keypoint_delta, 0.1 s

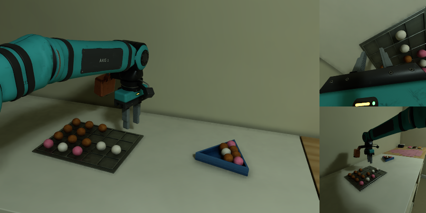R -70 488 918, 0 100 0, -58 0 -82, 39. Camera 558, 2 42 91, 100 -5 0

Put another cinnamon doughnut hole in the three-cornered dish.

R433502529494500504504500498
